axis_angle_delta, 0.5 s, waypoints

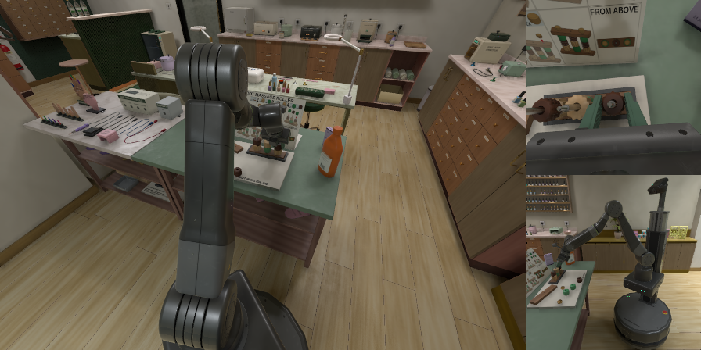R 503 -494 79, 31 -40 -86, -79 -62 0, 34. Base. Head -32 43. Camera -98 -45 594, 62 -38 -68, -52 -85 0

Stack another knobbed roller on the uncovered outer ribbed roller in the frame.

position: -0.1 0.0 -0.3; rotation: 0.80 0.59 -0.11 0.1; gripper: 4.9
base: 0.0 0.0 0.0
head: 0.1 0.0
